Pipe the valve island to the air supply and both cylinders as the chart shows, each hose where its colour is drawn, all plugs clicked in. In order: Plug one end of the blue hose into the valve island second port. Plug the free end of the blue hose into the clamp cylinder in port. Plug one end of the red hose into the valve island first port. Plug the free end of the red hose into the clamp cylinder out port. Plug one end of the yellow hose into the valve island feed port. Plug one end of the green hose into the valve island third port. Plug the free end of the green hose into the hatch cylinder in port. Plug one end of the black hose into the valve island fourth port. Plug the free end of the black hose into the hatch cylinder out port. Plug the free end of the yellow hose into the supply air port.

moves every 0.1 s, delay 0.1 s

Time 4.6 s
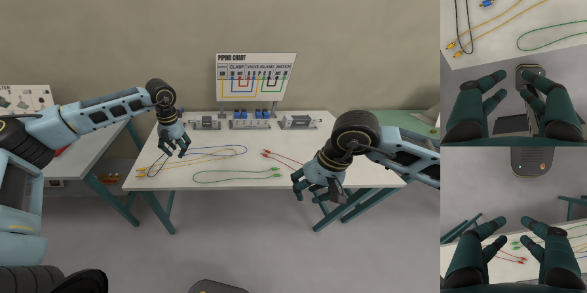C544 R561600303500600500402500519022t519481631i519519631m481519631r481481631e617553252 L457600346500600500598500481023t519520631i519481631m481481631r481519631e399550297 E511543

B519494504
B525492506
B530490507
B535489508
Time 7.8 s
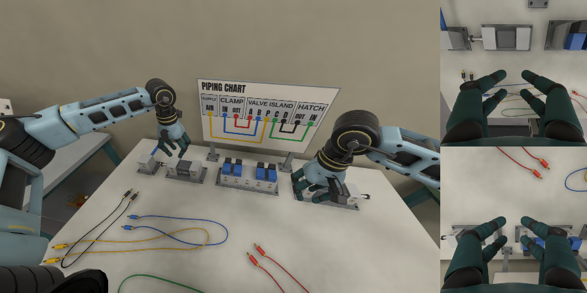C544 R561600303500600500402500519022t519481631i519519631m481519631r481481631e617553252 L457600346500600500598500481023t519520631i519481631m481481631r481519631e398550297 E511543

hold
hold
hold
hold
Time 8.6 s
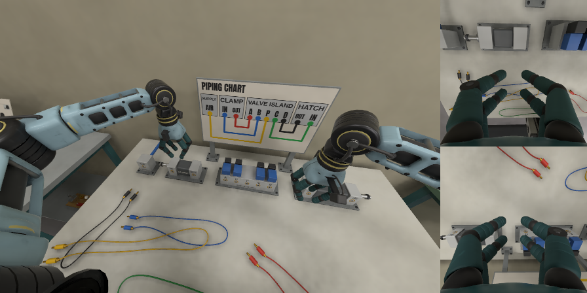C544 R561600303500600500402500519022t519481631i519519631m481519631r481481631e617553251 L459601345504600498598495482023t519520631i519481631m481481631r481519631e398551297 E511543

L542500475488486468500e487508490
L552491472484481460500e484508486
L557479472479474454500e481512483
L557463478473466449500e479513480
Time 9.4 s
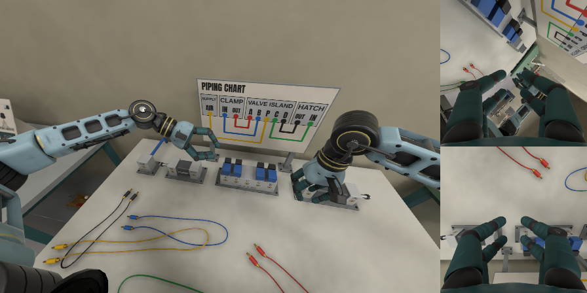C544 R561601303500600500402500519022t519481631i519519631m481519631r481481631e617553251 L493582334590544495537430561023t519520631i519481631m481481631r481519631e387557286 E511543

L463464558436435450500
L438494562430432455500
L419528554426431460500
L408559533424432466500
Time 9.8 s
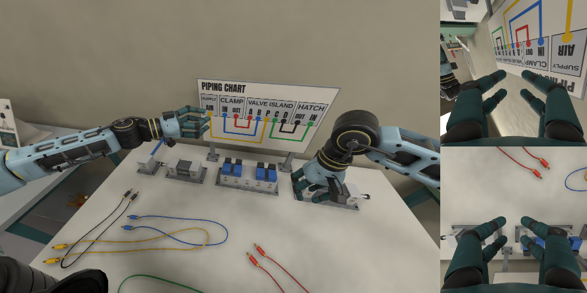C544 R561600303500600500402500519022t519481631i519519631m481519631r481481631e617553252 L480571354586507551449498586023t519520631i519481631m481481631r481519631e379559275 E511543

L403583506423433472500
L402596478424435477500
L408597451426437483500
L419588428430441488500
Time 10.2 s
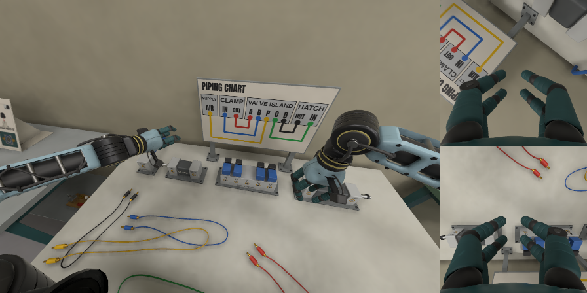C544 R561600303500600500402500519022t519481631i519519631m481519631r481481631e617553252 L447598358539549578424565497023t519520631i519481631m481481631r481519631e374558261 E511543

L435572411435447493500
L449553407442453496500
L461534413450459499500e500486488
L471519425458466500500e500485492
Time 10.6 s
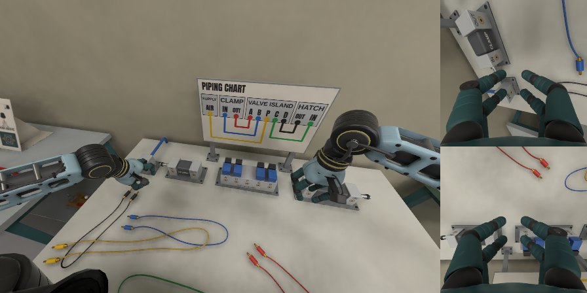C544 R561600303500600500402500519022t519481631i519519631m481519631r481481631e617553252 L424623329508592538458538418023t519520631i519481631m481481631r481519631e372555251 E511543

L479509440467473501500
L487504457476481502500
L493501474485489502500
L497500487
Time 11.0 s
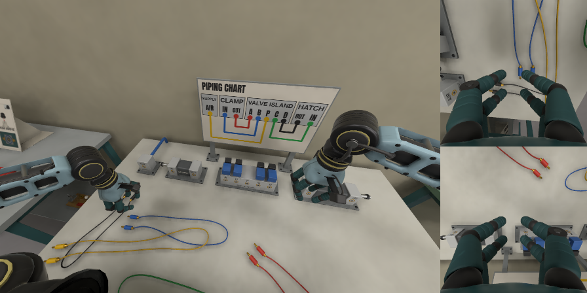C544 R561601303500600500402500519022t519481631i519519631m481519631r481481631e617553252 L416627309501600504485504401023t519520631i519481631m481481631r481519631e372551248 E511543

hold
hold
hold
R510503494 L500508499
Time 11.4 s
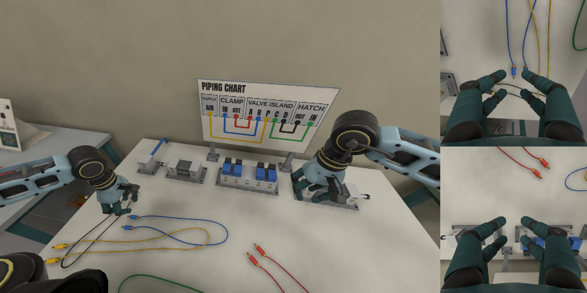C544 R561601303500600500402500519022t519481631i519519631m481519631r481481631e617553252 L416627308500600500488500401023t519520631i519481631m481481631r481519631e372551248 E511543

R522508488 L500519499
R538514480 L501533498
R550518473 L501541498
R559522468 L501539498
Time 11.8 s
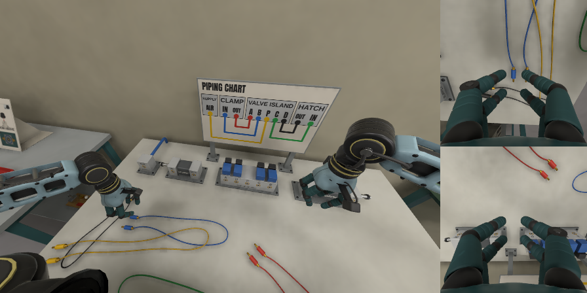C544 R569604299500600500402500519022t519481631i519519631m481519631r481481631e620554245 L416635308500600500488500401023t519520631i519481631m481481631r481519631e372552250 E511543

R563523466 L501532498
R565524465 L500521498
R565524465 L500511499
R563523466 L500504499
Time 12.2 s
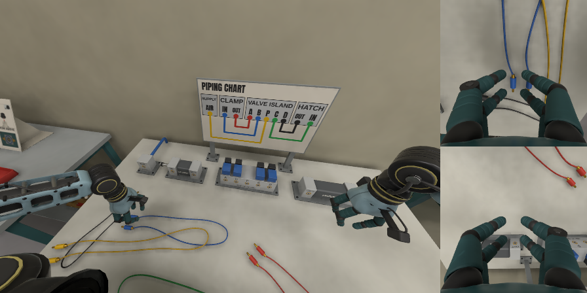C544 R590612288499600500402499519023t519481631i519519631m481519631r481481631e625557222 L416645307500600500488500401023t519520631i519481631m481481631r481519631e373555255 E511543

R558521468 L500501499
R548518474
R537514480e495500474
R524508487e497501485
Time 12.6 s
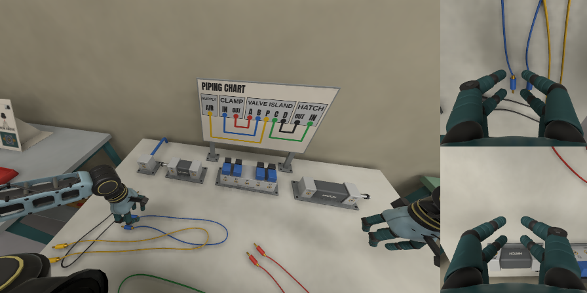C544 R609619278499600500402499519023t519481631i519519631m481519631r481481631e623557204 L416646308500600500488500401023t519520631i519481631m481481631r481519631e373555256 E511543

R513504493e499502492
R505501497
hold
hold
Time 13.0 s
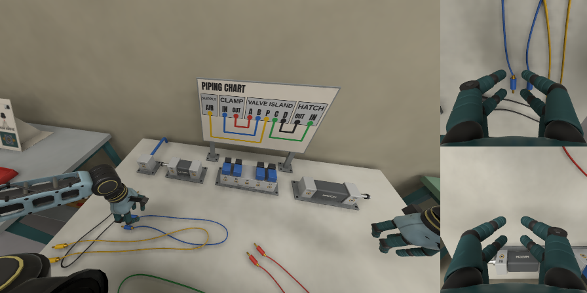C544 R614621276500600500402500519023t519481631i519519631m481519631r481481631e622557200 L416646308500600500488500401023t519520631i519481631m481481631r481519631e373555255 E511543

hold
L498505500500497500500
L496510500500493500500
L495518501500488500500
L495523502500486499500
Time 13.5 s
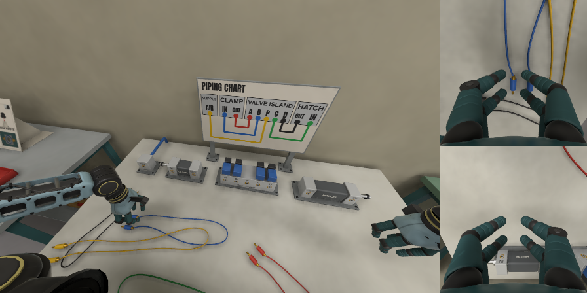C544 R614621276500600500402500519023t519481631i519519631m481519631r481481631e622557200 L415648308500600500493500400023t519520631i519481631m481481631r481519631e373556256 E511543

L496524502500489500500
L498520501
L499513499
L500506499501499500500
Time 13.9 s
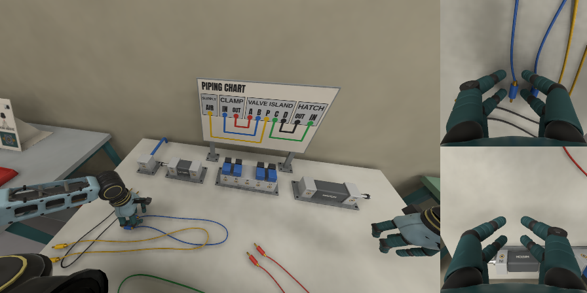C544 R614620276500600500402500519023t519481631i519519631m481519631r481481631e622557200 L414655309500600499504499400023t519520631i519481631m481481631r481519631e373559259 E511543

hold
hold
hold
hold
hold
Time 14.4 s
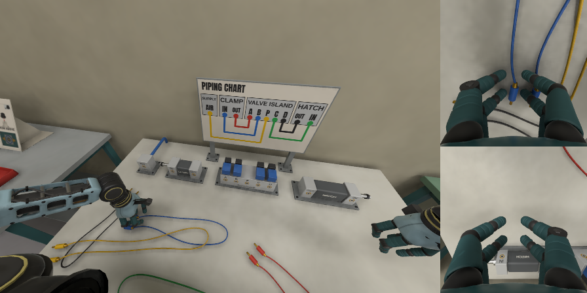C544 R614621276500600500402500519023t519481631i519519631m481519631r481481631e622557200 L414656309500600500505500400023t519520631i519481631m481481631r481519631e373559260 E511543

Lt500496500i500505500m500505500r500495500
hold
Lt500496500i500505500m500505500r500495500
Lt500496500i500505500m500505500r500495500
Lt500496500i500505500m500505500r500495500
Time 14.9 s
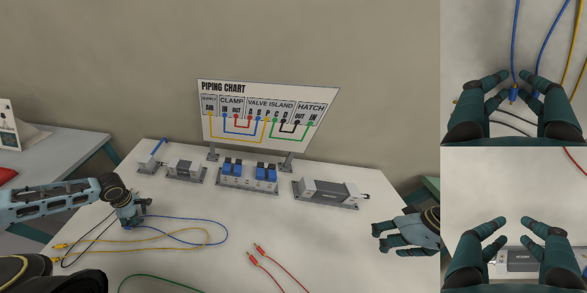C544 R614621276500600500402500519023t519481631i519519631m481519631r481481631e622557200 L414656309500600500505500400014t519516631i519485631m481485631r481515631e373559260 E511543

Lt500496500i500505500m500501500r500499500
Lt500496500i500505500
Lt500496500i500505500m500500499
Lt500496500i500505500
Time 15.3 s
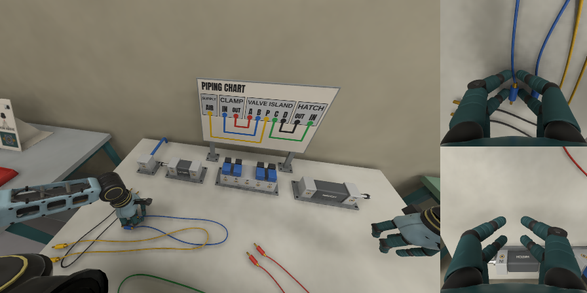C544 R614621276500600500402500519023t519481631i519519631m481519631r481481631e622557200 L414656309500600500505500400004t519511631i519491631m481486632r481514632e373559260 E511543

Lt500496501i500506500
Lt500495500i500506500
Lt500494500i500507500
Lt500497498i500504498r500498499
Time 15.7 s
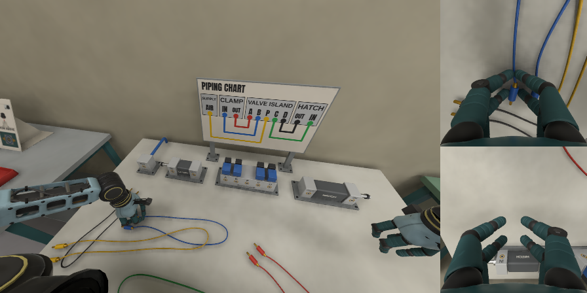C544 R614621276500600500402500519023t519481631i519519631m481519631r481481631e622557200 L414656309500600500505500400000t519508632i519493633m481485631r481515632e373559259 E511543

Lt500487493i500519489m500517493r500482492
Lt500477486i500533477m500531483r500468482
Lt500471481i500541468m500539474r500461473
L500494498500501500500r500462474
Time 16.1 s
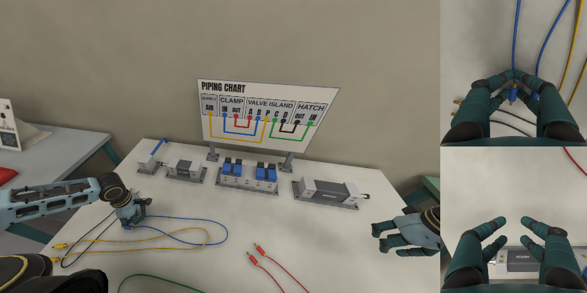C544 R614621276500600500402500519023t519481631i519519631m481519631r481481631e622557200 L414656309500600500505500400000t518507632i519494632m481487631r481512631e373559259 E511543

L500482498500502500500
L507469498500507500500t500472482i500539469
L520461499500516500500
L537465500499524500500
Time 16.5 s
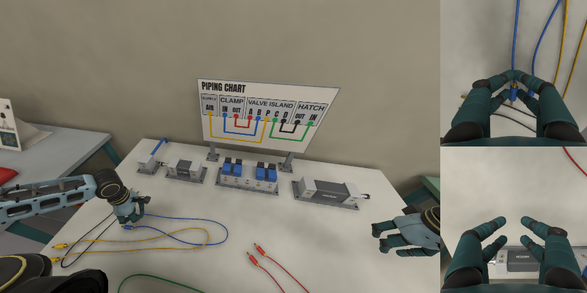C544 R614620276500600500402500519023t519481631i519519631m481519631r481481631e622557200 L415650308500600500500500400000t519506631i519495631m481488630r481512631e373557257 E511543

L553477502500529500500
L565489503500531500500
L570497504500532500500
L571500504500532500500e528535553
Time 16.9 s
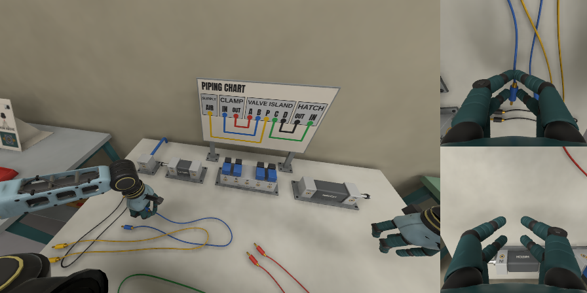C544 R614620276500600500402500519023t519481631i519519631m481519631r481481631e622557200 L433642309500600500467500406000t519505630i519496631m481488630r481512631e375561264 E511543

L571501504500532500500e534534553
L570501504500532499500e541530552
L569501504500533499500
L568501505500533499500
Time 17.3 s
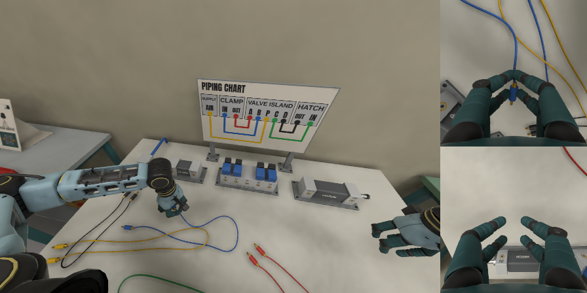C544 R614621276500600500402500519023t519481631i519519631m481519631r481481631e622557200 L458643311500600499434499425000t519505630i519496631m481488630r481512631e386573282 E511543

L568501505501532499500
L568501505501532499500
L568501505501532499500
L567501506500532499500
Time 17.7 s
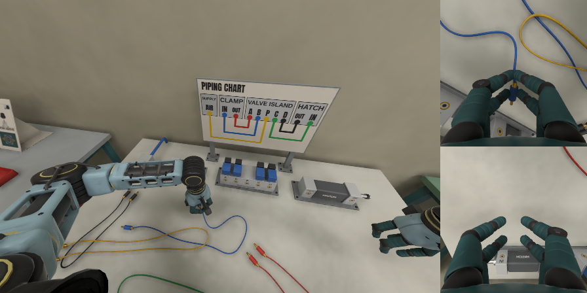C544 R614621276500600500402500519023t519481631i519519631m481519631r481481631e622557200 L481643313499600499411499455000t519505630i519496631m481488630r481512631e404581296 E511543

L567502507500532499500e565504523
L564502512501530499500e563499518
L558504519501527499500
L545505526501521499500
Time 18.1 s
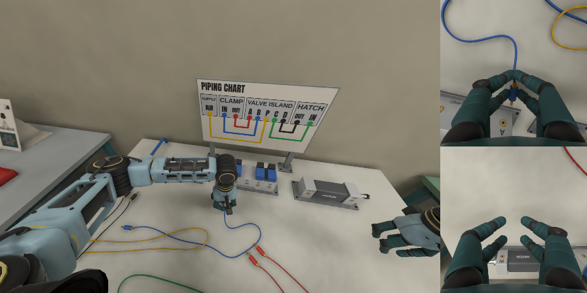C544 R614621276500600500402500519023t519481631i519519631m481519631r481481631e621557200 L504644316499600499400499491000t519505630i519496631m481488630r481512631e426583305 E511543

L528506531
L513505528
L504503519501501498500
L500501510
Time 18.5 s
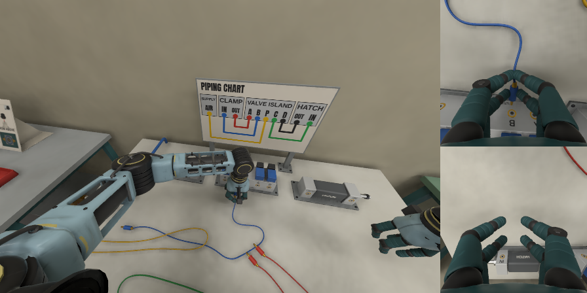C544 R613621276500600500402500519023t519481631i519519631m481519631r481481631e621557200 L514646325499600499400499506000t519505630i519496631m481488630r481512631e440583307 E511543

L498500504501500499500
L498500501
hold
hold
hold
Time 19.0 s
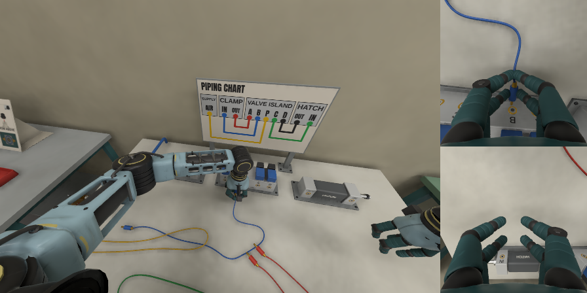C544 R613621276500600500402500519023t519481631i519519631m481519631r481481631e621557200 L514647327500600500400500506000t519505630i519496631m481488630r481512631e441583307 E511543

hold
hold
L498500499
hold
hold
L498499499
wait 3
L498500502499500500500
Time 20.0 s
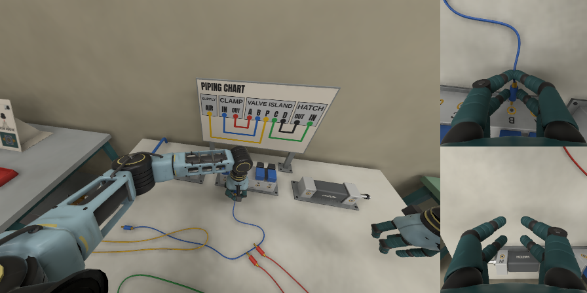C544 R613621276500600500402500519023t519481631i519519631m481519631r481481631e621557200 L514647327500600500400500506000t519505630i519496631m481488630r481512631e440583307 E511543

L498499505498501500500
L498499506497501501500
L498499507497501501500
L499499507
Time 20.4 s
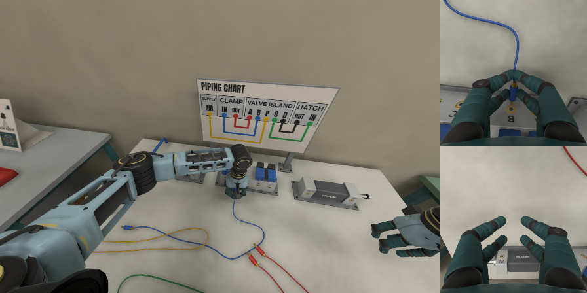C544 R613621276500600500402500519023t519481631i519519631m481519631r481481631e621557200 L513647329499600497400499507000t519505630i519496631m481488630r481511631e441582307 E511543

L499499507499500500500
L500499506
L499499505
L500499504
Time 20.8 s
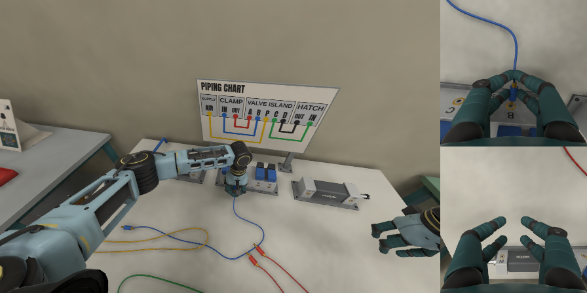C544 R613621276500600500402500519023t519481631i519519631m481519631r481481631e621557200 L514647331499600496400499507000t519505630i519496631m481488630r481511631e443582307 E511543

L500499504
L500500505
L500500506
L500499508
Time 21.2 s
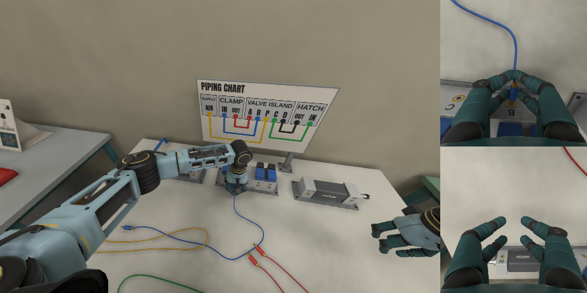C544 R613621276500600500402500519023t519481631i519519631m481519631r481481631e621557200 L514647333499600496400499507000t519505630i519496631m481488630r481511631e444582307 E511543

L501499510
L501499511
L501499511
L500500510
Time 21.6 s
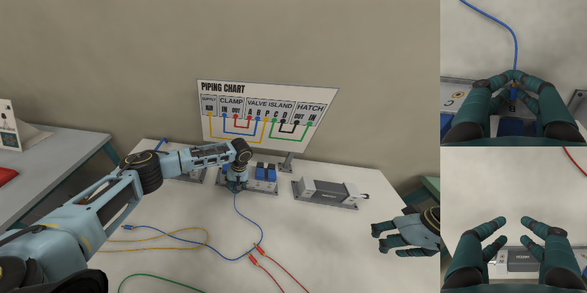C544 R613621276500600500402500519023t519481631i519519631m481519631r481481631e621557201 L515647336499600495400499507000t519505630i519496631m481488630r481512631e446582308 E511543

L500500507
L498499503
L498499500
L498499498
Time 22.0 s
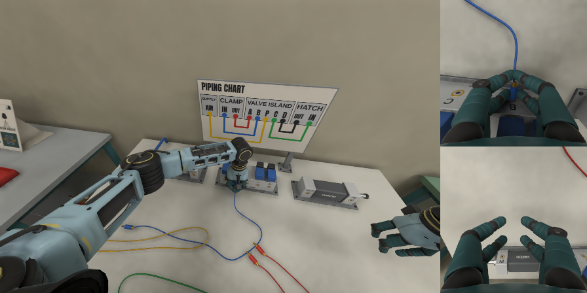C544 R613621276500600500402500519023t519481631i519519631m481519631r481481631e621557201 L515647337499600495400499507000t519505630i519496631m481488630r481512631e447582308 E511543

L498499497
hold
hold
hold
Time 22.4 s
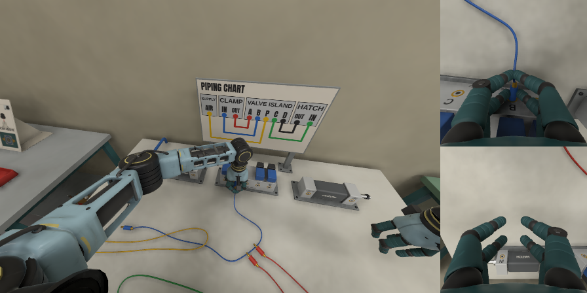C544 R613621276500600500402500519023t519481631i519519631m481519631r481481631e621557200 L514647335499600496400499507000t519505630i519496631m481488630r481512631e445582307 E511543

Lt500475484i500537470m500536475r500463474
L499499499t500483490i500527481m500528484r500472483
Lt500500497i500505494m500509495r500491495
Lt500513500i500487499m500494500r500506500
Lt500515501i500484500m500492500r500508500
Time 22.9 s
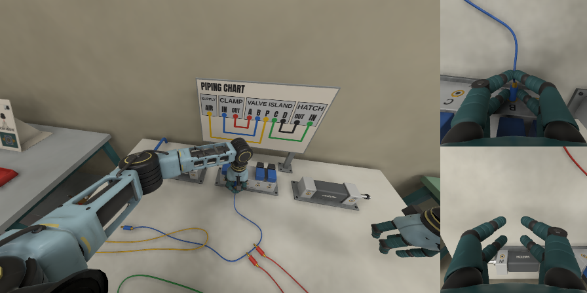C544 R613621275500600500402500519023t519481631i519519631m481519631r481481631e621557200 L514647336499600496400499507000t519507629i519494630m481487631r481513631e445582307 E511543

L499497499i500484501m500492501r500508500
L498488498t500505501i500492501m500496501r500505501
L496478496500499500500i500498500r500501500
L482472489500494500500
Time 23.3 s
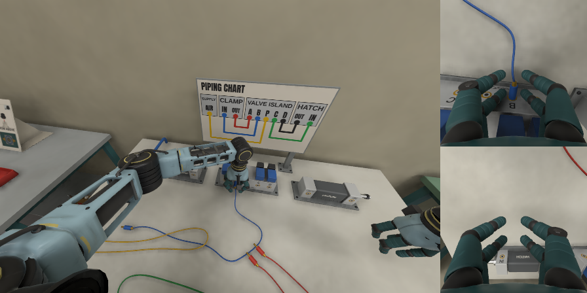C544 R613621276500600500402500519023t519481631i519519631m481519631r481481631e621557200 L514645335499600496400499507024t519520631i519480631m481480631r481520631e445581307 E511543

L466472482500487500500i500501500m500501500e460491503
L450481477500480501500e445495498
L440492474499475501500e439499492
L436500473499473501500
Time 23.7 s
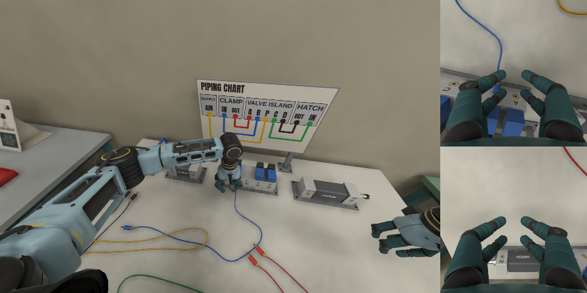C544 R613621276500600500402500519023t519481631i519519631m481519631r481481631e621557200 L503636330499600497400499491024t519520631i519480631m481480631r481520631e433579308 E511543

L434503474499472501500
L434505474499472501500
L434505474499471501500
L434505474499471501500
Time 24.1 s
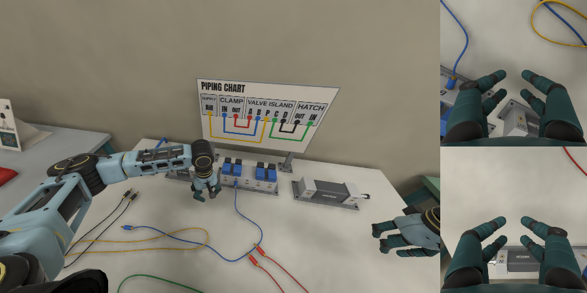C544 R614621276500600500402500519023t519481631i519519631m481519631r481481631e621557200 L481637321500600497409499459024t519520631i519480631m481480631r481520631e411579301 E511543

L433505474500471501500
L433505475500472502500
L433505475500472502500
L433505475500472501500
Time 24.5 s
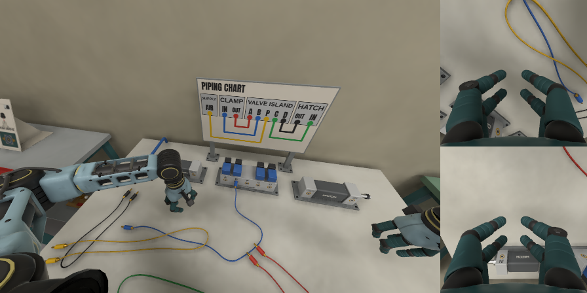C544 R614621276500600500402500519023t519481631i519519631m481519631r481481631e622557200 L459639313501600498427499431024t519520631i519480631m481480631r481520631e391575287 E511543

L432505476500471501500
L432505476500472501500
L433506477500472501500
L437508478500473501500
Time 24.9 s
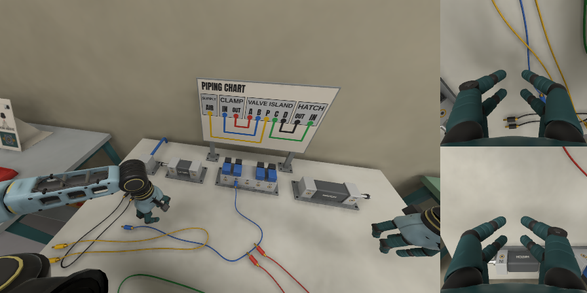C544 R614620276500600500402500519023t519481631i519519631m481519631r481481631e622557200 L436641306501600499454499411024t519520631i519480631m481480631r481520631e377564268 E511543

L442511480501475501500
L452511483501479501500
L462511487501484501500e498483475
L476507491500490500500e499491484
